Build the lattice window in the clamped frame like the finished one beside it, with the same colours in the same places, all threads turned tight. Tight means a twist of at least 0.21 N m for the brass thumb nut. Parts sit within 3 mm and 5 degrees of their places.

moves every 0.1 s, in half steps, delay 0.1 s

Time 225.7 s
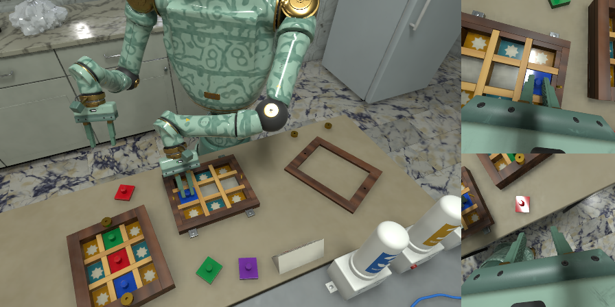C548 R404659402506591458401499484050e402651483 L469683371521584449407500463016e529624398

L500508500
hold
hold
L500500500
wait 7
L500498500500500500510
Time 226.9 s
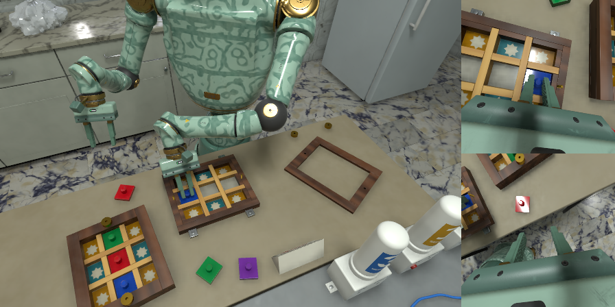C548 R404659402506591458401499484050e402651483 L469684371521584449407501463016e529625398

L500500500500500500509
hold
L502494502
L502482500500500500512
L503466492500502500500
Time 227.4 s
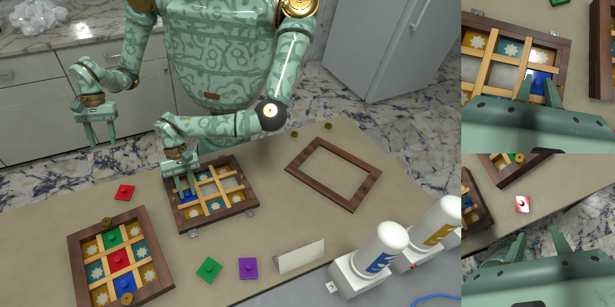C548 R404659402506591458401499484050e402651483 L469684371521584449407501463025e529625398

L506448482500508500500
L512448465500518500500
L520456444500528500500
L525474430500534500500
L526486424500536500500
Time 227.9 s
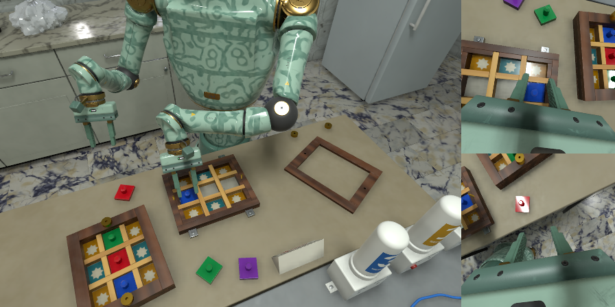C548 R404659402506591458401499484050e402651483 L471673364514584447403501475037e536619393

L524494426500538500500
L523498428500538502500
L525498428500536502500
L525498430500536500500
L525498428500538500500
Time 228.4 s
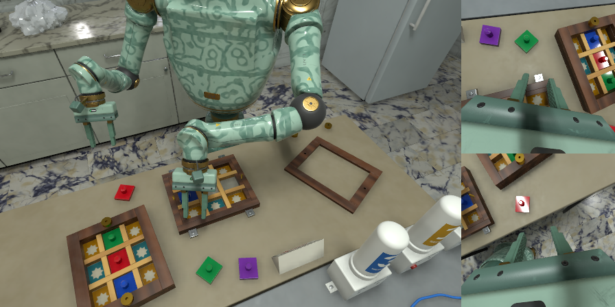C548 R404659402506591458401499484050e402651483 L478671344495584446400500509037e551613388

L525500430500538500500
L525504430500536500500
L523506432500536502500
L522512438500534502500
L519520448500528500500
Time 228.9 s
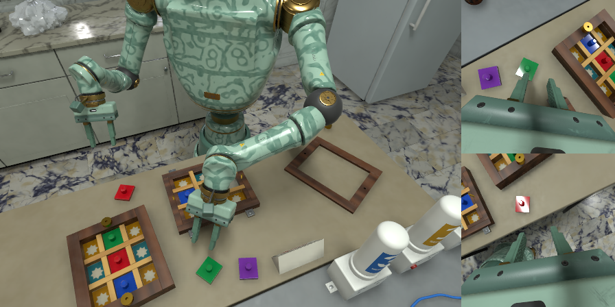C548 R404659402506591458401499484050e402651483 L485672324477584451409500542037e558608387

L514526463500518500500
L508528481500510500500
L503520494
L500508500498502500500
hold
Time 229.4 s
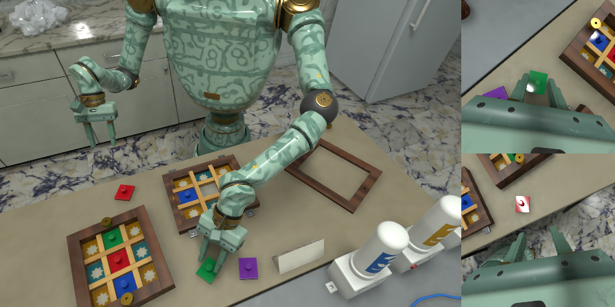C548 R404659401506591458401499484050e402651483 L488678315470584455417500555037e556610387

L502500502500500500500
hold
hold
L498508500
L496520502500502500500
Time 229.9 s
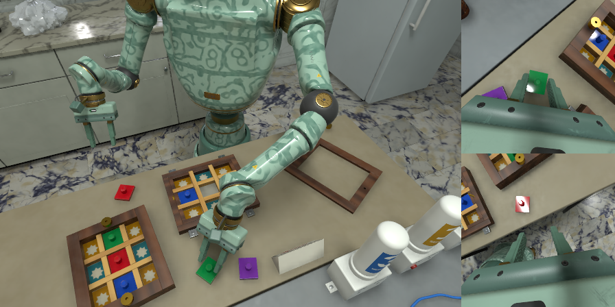C548 R404659402506591458401499484050e402651483 L488678316470584455417500556037e556610387

L496528502
L498530502
L498524502
L500514500
L500508500
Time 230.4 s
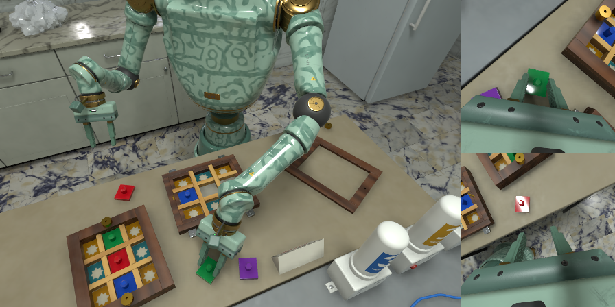C548 R404659402506591458401499484050e402651483 L487685316469584455417500556037e553613388

hold
hold
L502498502500500500462
hold
L500498500
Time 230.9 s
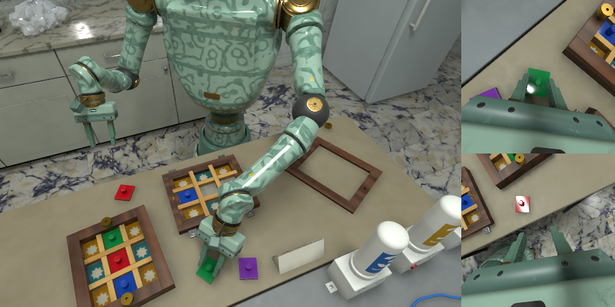C548 R404659402506591458401499484050e402651483 L487686316469584455417500556020e552614388

hold
hold
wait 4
L502498502
hold
hold
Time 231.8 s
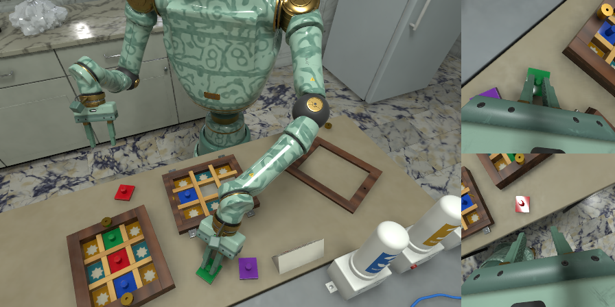C548 R404659401506591458401499484050e402651483 L487686316469584455417500556016e552614388

hold
L500486500
L500470502
L501450508500502500500
L504436519500506500500
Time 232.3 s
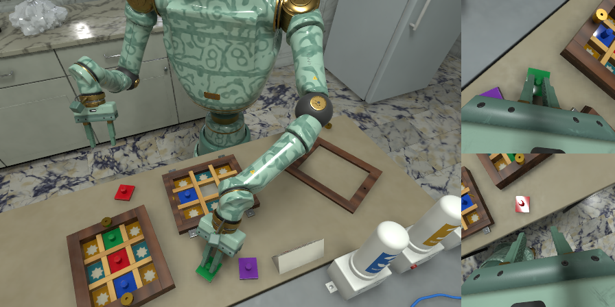C548 R404659401506591458401499484050e402651483 L487682316469584455418500557016e554612388

L509436547500512500500
L514444576500518500500e582470504
L518460596500524500500e583476510
L519478606502526500500e579486518
L519492610502528500500e570494523
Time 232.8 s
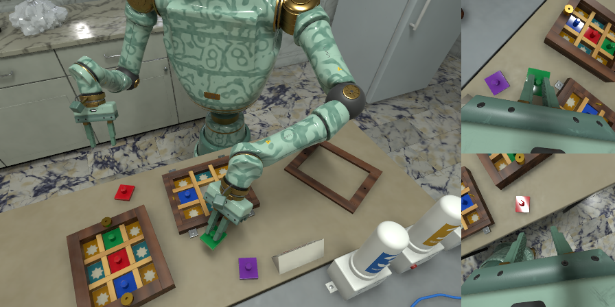C548 R404659402506591458401499484050e402651483 L491668334463584460427500568016e571605388

L519498608502528500500
L521502611502526500500
L521502613502526500500
L521506613502528500500
L519510606500528500500
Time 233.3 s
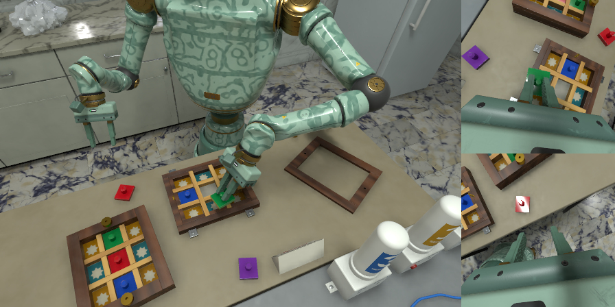C548 R404659402506591458401499484050e402651483 L496667363454584471446500584016e588604395

L518518598500524500500
L516526584502520500500
L510536557502514500500
L507540535500510500500
L504532517
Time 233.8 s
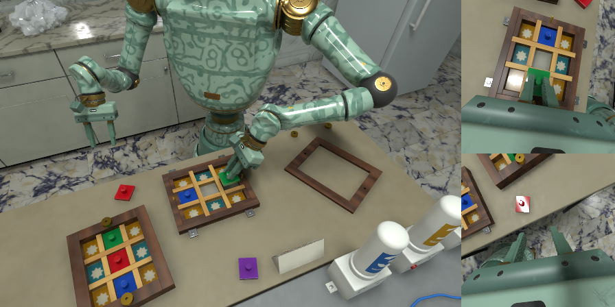C548 R404659402506591458401499484050e402651483 L500674384450584480462499592016e597607402

L501520506
L500510502
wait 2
L500498500
hold
L500502498
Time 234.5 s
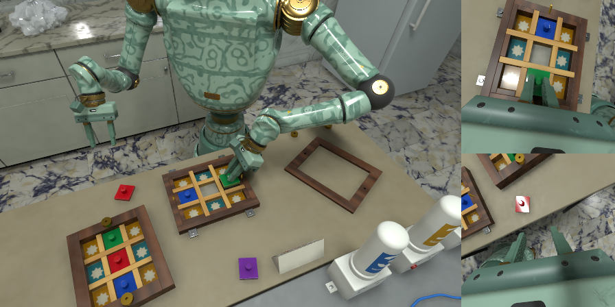C548 R404659402506591458401499484050e402651483 L500678385449584480463500593016e596609403

L500506498
L500506498
L502506500
L502508500
L500510500
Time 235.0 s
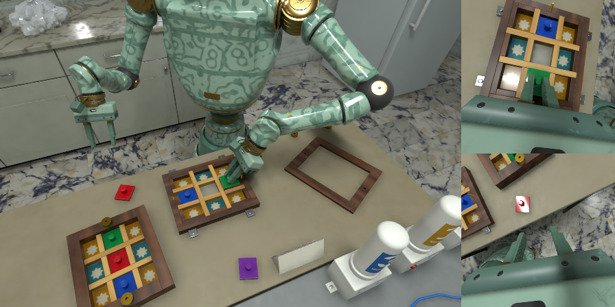C548 R404659402506591458401499484050e402651483 L500680385449584480463500593016e596610403

L500510500
L500510502
L500510502
L500510500
L500508500
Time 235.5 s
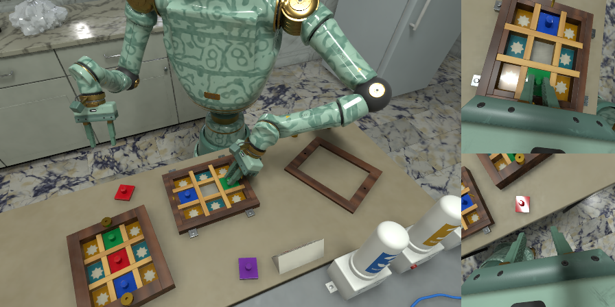C548 R404659402506591458401499484050e402651483 L500683385449584480463500593016e595611404

L500506500
hold
hold
L502502502502500500510
L502502502500500500509
hold
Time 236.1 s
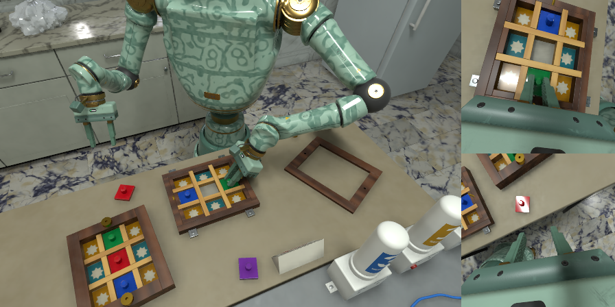C548 R404659402506591458401499484050e402651483 L500684385449584480463499593025e595612404

hold
L498496500
L500486500
L500474502500500500519
L502454500500498500500
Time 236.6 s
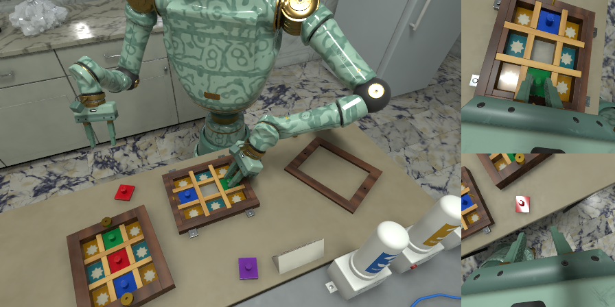C548 R404659402506591458401499484050e402651483 L500683385449584480463500593025e595611404

L504432498502496500500
L511414493502490498500
L519408490502482498500
L530424485502474498500
L536450482502468498500
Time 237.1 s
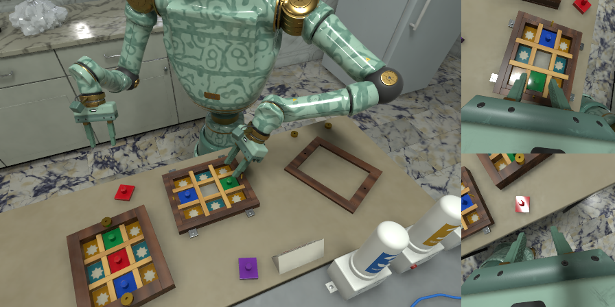C548 R404659401506591458401499484050e402651483 L502665384452584477456499590044e600602403

L538474478502464498500
L540490478502462498500
L540498480504462498500
L540500480504464498500
L540500480502464498500
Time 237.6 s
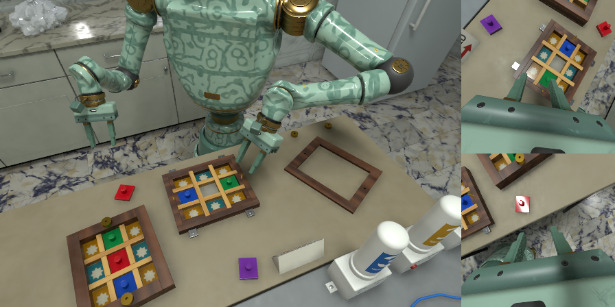C548 R404659402506591458401499484050e402651483 L513658378462586465429497570044e605598406

L538500482502466498500
L532500483502472498500
L525500487502476498500
L519500492502482500500
L513498495502490500500
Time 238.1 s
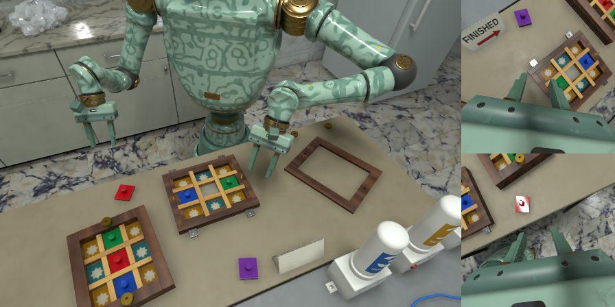C548 R404659402506591458401499484050e402651483 L522658373475587458412497547044e607597408

hold
hold
hold
B500498503
B500493513
B501486528
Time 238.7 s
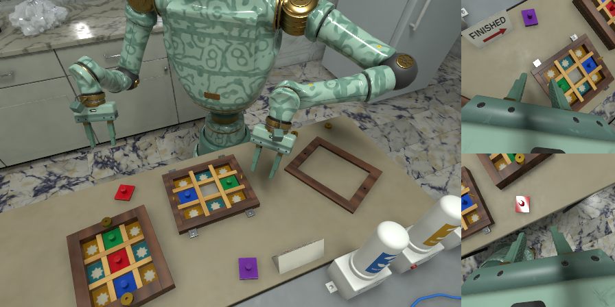C548 R404659401506591458401499484050e402651482 L524658373477588458410496543044e607597409

B502479542
B503473555
B504469564
B504466569
B504464573
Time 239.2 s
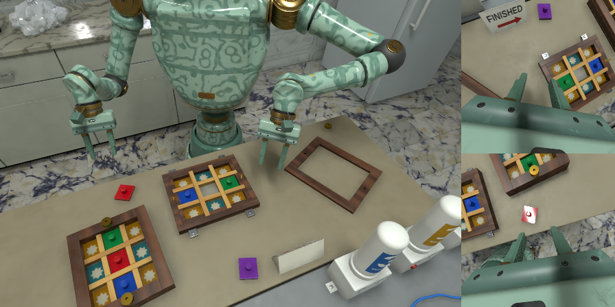C548 R408659389513591460405499468050e393651469 L531658381484588455404496527044e607597430

B504465572
B504466570
B504469562
B503474553
B502480541
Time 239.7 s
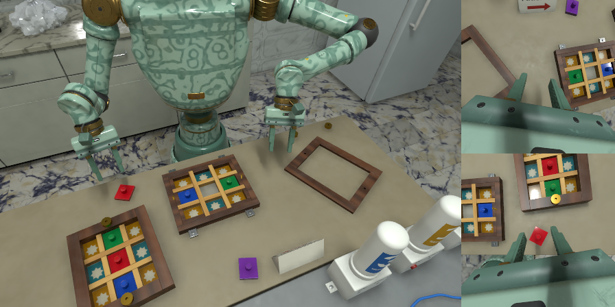C548 R419659372523591464417499444050e383651444 L540658396496588452400496501044e600597463

B501486528
B500493513
hold
hold
hold
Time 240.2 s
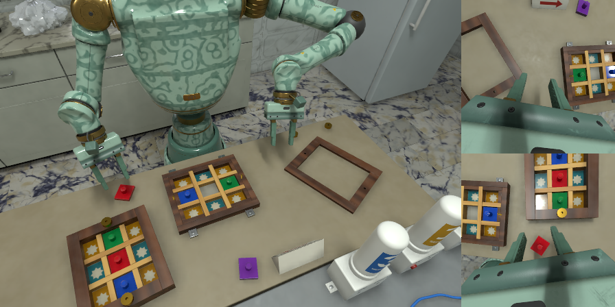C548 R423659366526591467422499437050e381651436 L541658401501588452400497492044e596597474

L500500500
hold
hold
R498514504500500500488 L510500503500494500505
R495532510 L518502506500488500500
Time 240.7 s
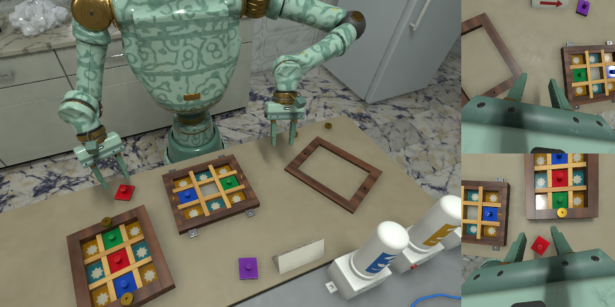C548 R424659367526591467422499437050e381651436 L542658401501588452400496492044e596597474

R490550519e505516549 L529504509502482500500
R483562526e502516562 L539504510502478498500
R478556536e491510567 L547504511502472498500
R474544542500500500500e485504565 L553504513504466498500
R483534528e491502547 L555504516504466500500
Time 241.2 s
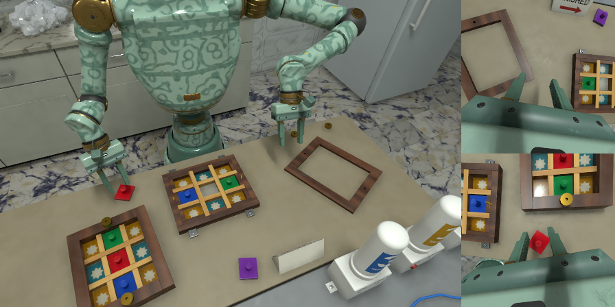C548 R420672372526591467422500437038e381654449 L550659403510588454403497474049e597596477

R493530513e499500526 L557502516502466500500
R498518504 L557502516504466500500
L557500516504464498500
L555500516504466498500
L551500515504468500500
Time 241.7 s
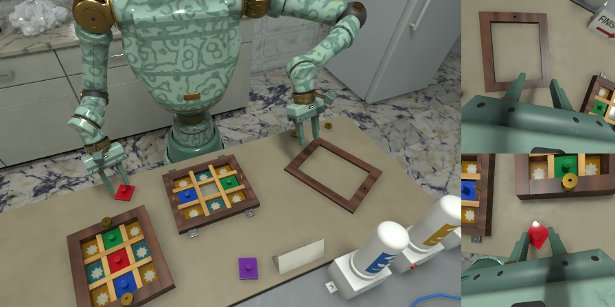C548 R418678376526590467422500437038e379654456 L566660408524590463417499444049e598593482

L545500513502472500500
L533500509502480500500
L523500508502486500500
L516498506500490500500
hold
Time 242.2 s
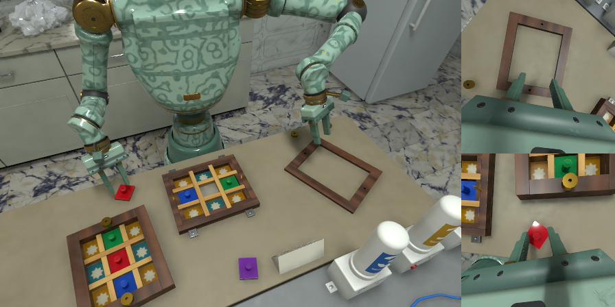C548 R418678376526590467422500437038e379654456 L576660411531591471432500427049e598591485

hold
hold
hold
R504512504500500498500
R505524509502500496500e491498513
R505528509e481494510
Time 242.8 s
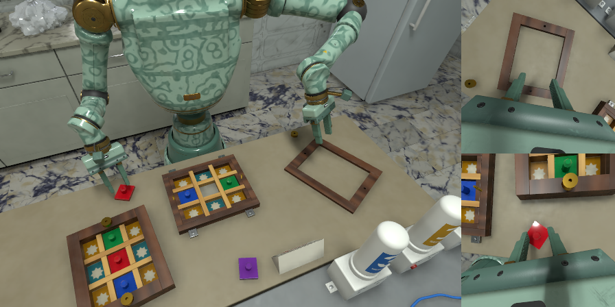C548 R418679376527590467422500437038e380654457 L577660411531591471433500426049e598591485

R502526504e479494508
R500518502e481494504
R500512502e484494502
Re488496501
hold
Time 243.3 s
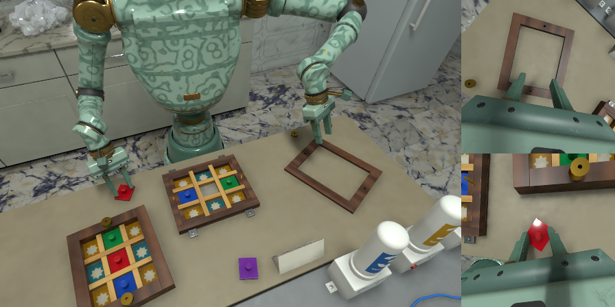C548 R419685377528590468422502437038e375653458 L577660411531591471433500426049e598591485

hold
R500498500498500500462
hold
hold
hold
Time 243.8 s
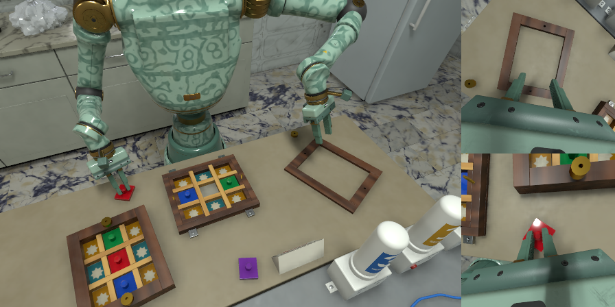C548 R419685377528590467422501437017e374653458 L577660411531591471433500426049e598591485

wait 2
Re479490490
R498498498e442472476
Re419456464
R498498498e418448457
R498498498e424442454
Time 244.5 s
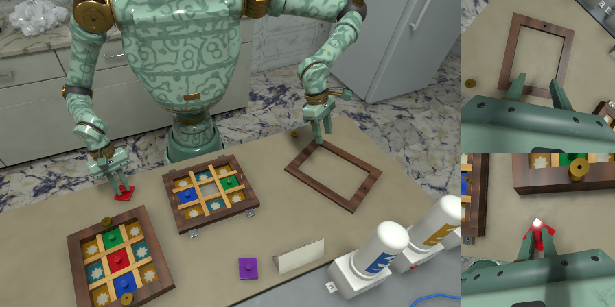C548 R419685377528590467422501437017e364647454 L577660411531591471433500426049e598591485

R498496498498500500500e435440451
Re443438452
R500498500e453438451
R500498498e463440452
R500496498e469442453
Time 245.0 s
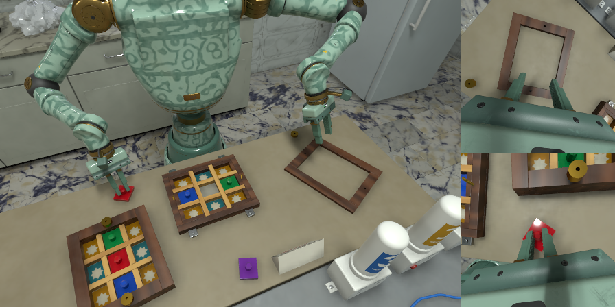C548 R419685377528590467422501438017e348632441 L577660411531591471433500426049e598591485

Re474446455
R500498498498498498500e480450460
Re486452464
R500496500e491456465
R500496500e495460467
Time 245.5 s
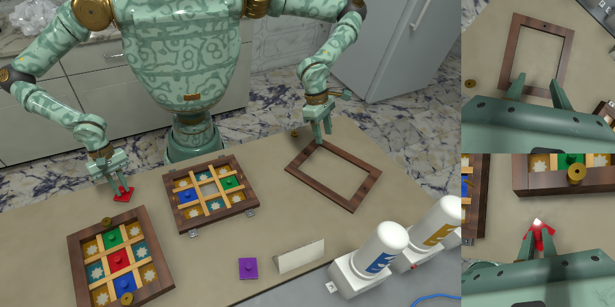C548 R419685377529590467422502437017e342618429 L577660411531591471433500426049e598591485

R500498500e497464470
Re499464472
R500496500e501468474
R500484500e498474484
R502470500
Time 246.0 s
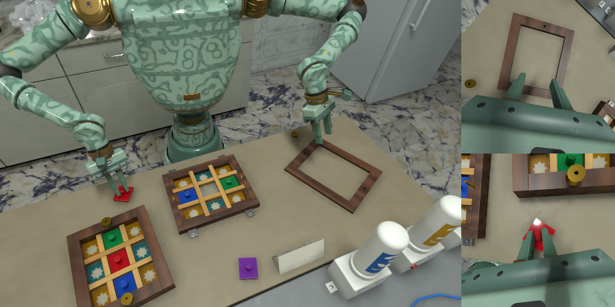C548 R419685377529590467422502437017e342608421 L577660411531591471433500426049e598591485

R508448501500504500500
R520430502498510500500
R546432501500520500500
R572446499500532500500
R585466499500538500500
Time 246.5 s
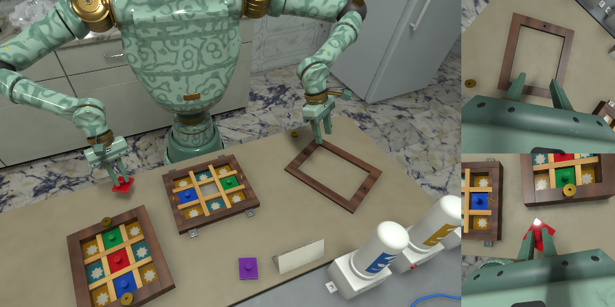C548 R423671378526590465417502444017e343605418 L577660411531590471433500426049e598591485

R586484501498540500500
R586494503498540498500
R586496503500538498500
R586498503500538500500
R584498503500540500500
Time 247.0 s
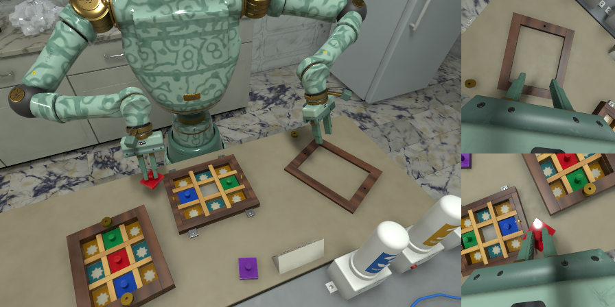C548 R446667378511590459403501476017e368619402 L577660411531591471433500426049e598591485

R582498504498540500500e616510466
R584498504498540500500e617498472
R584500504500538498500e616498482
R582504506500538498500
R576512506500536498500
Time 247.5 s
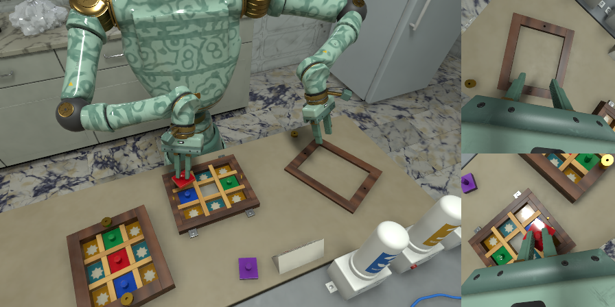C548 R469667378495591458401500513017e400623395 L577660411531591471433500426049e598591485

R568520505500532498500
R550532503498522498500
R530540501498514500500
R512536501
R502524502500502498500
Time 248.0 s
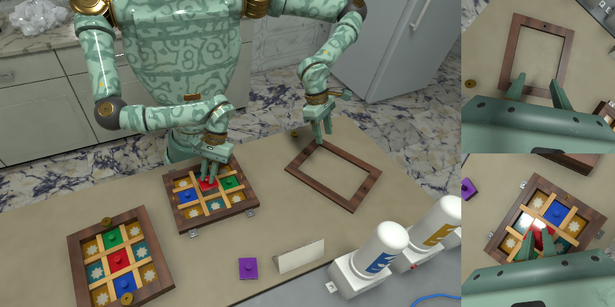C548 R485674379483590460407499538017e422624398 L577660411531591471433500426049e598591485

R498512500
hold
hold
hold
R500502502
R498506504502500498500
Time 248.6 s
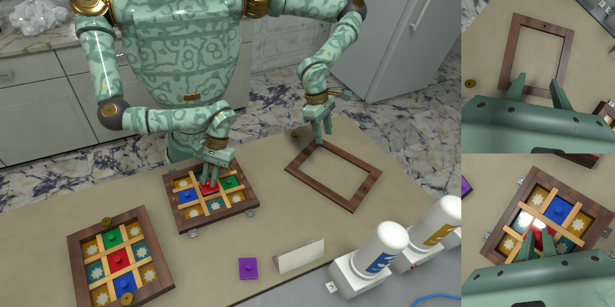C548 R485678379484591461408500538017e422626399 L577660411531591471433500426049e598591485

R497508506504500498500
R497510506504502498500
R498510504
R498506502
R498504502
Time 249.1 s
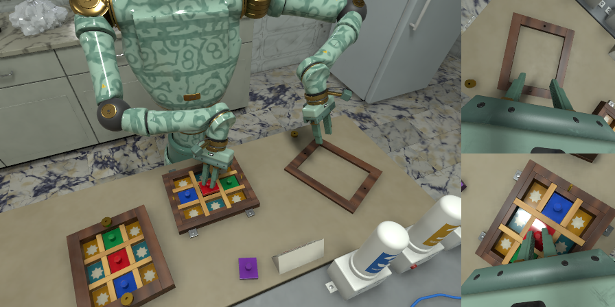C548 R485680380484592463408500539017e421627400 L577660411531591471433500426049e598591485

R500506502
R500510500
R500510500
R500510500
R500510500
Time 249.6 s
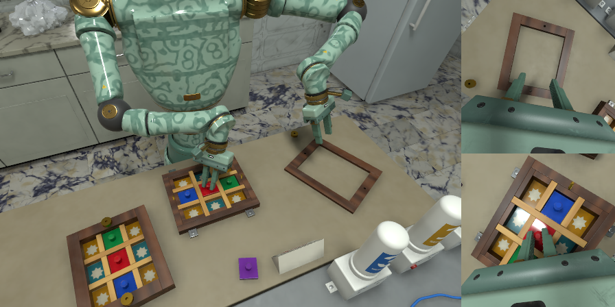C548 R485683380484592463408500539017e421627400 L577660411531591471433500426049e598591485

R500510500
R498508502
R498506502
hold
hold
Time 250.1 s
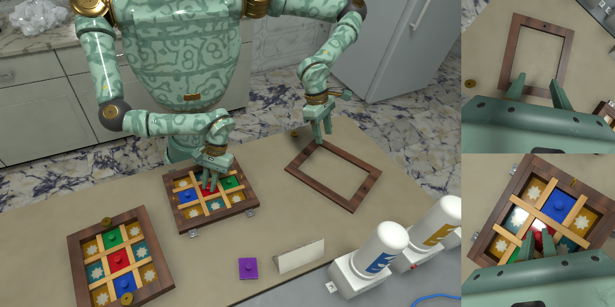C548 R485685380484592463408500539017e421628401 L577660411531591471433500426049e598591485

R500482500
R500468502
R500472500
hold
hold
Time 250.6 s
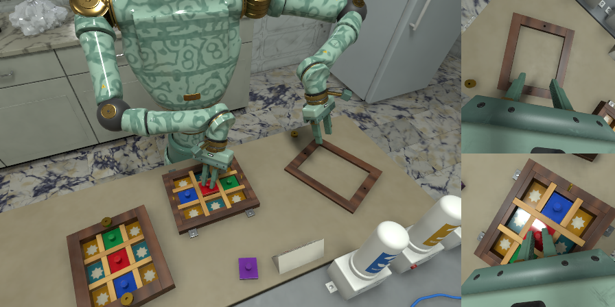C548 R484680380484592463408500539017e421627400 L577660411531591471433500426049e598591485

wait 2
R500498502
R500498502498500500500
hold
R500500502
hold
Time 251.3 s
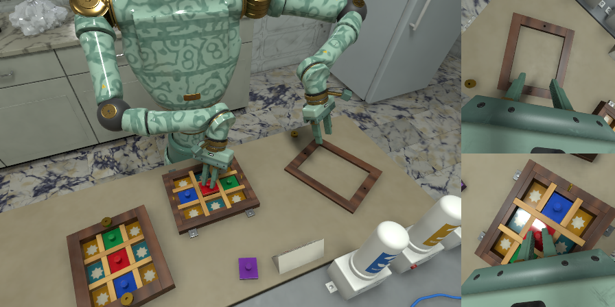C548 R485680380484591463408500539017e421627400 L577660411531591471433500426049e598591485

hold
R498498500502500500500
hold
R498498500502500498500
R500502500
R500506500
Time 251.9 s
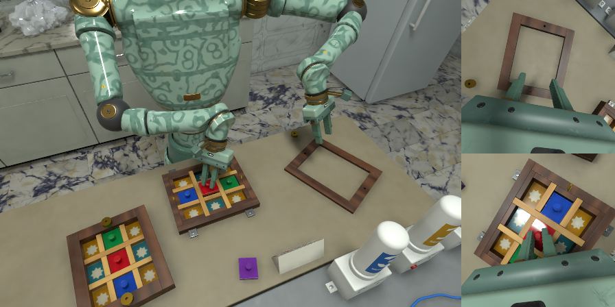C548 R484680380485592464408500539017e421627400 L577660411531591471433500426049e598591485

R500508502
R500510502
R500510500
R500510500
R498510502
